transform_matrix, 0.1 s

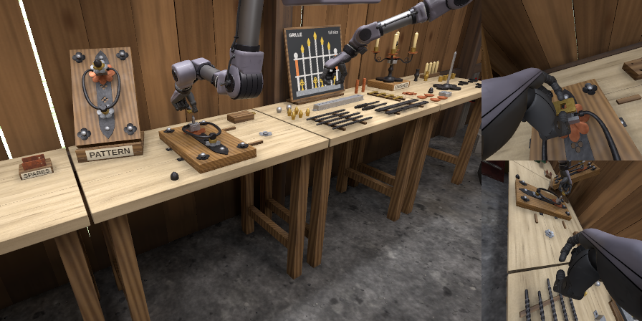R 231 -300 1033, 0 0 -100, 62 78 0, 7, tips 16 31 109, 22 61 110, 5 44 74, -11 40 66, -27 37 60. L 482 252 951, 1 -34 -94, -98 -18 6, 11, tips 15 -27 108, 22 -62 110, 5 -44 63, -12 -42 56, -28 -40 51. Base. Camera -708 730 1323, 78 -46 -43, -52 -85 -3
right matrix: -0.783 0.622 0.004 0.231 0.622 0.783 -0.002 -0.300 -0.004 0.001 -1.000 1.033; gripper: 0.007; thumb: 0.016 0.031 0.109; index: 0.022 0.061 0.110; middle: 0.005 0.044 0.074; ring: -0.011 0.040 0.066; little: -0.027 0.037 0.060
left matrix: 0.186 -0.983 0.008 0.482 -0.924 -0.178 -0.339 0.252 0.335 0.056 -0.941 0.951; gripper: 0.011; thumb: 0.015 -0.027 0.108; index: 0.022 -0.062 0.110; middle: 0.005 -0.044 0.063; ring: -0.012 -0.042 0.056; little: -0.028 -0.040 0.051
base: 0.000 0.000 0.000

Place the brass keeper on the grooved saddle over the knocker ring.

right matrix: -0.783 0.622 0.003 0.231 0.622 0.783 0.000 -0.299 -0.002 0.002 -1.000 1.032; gripper: 0.006; thumb: 0.016 0.031 0.108; index: 0.022 0.061 0.109; little: -0.027 0.038 0.059
left matrix: 0.197 -0.980 0.012 0.484 -0.923 -0.190 -0.333 0.250 0.329 0.055 -0.943 0.940; gripper: 0.000; thumb: 0.017 -0.037 0.105; index: 0.021 -0.053 0.105; little: -0.027 -0.040 0.051
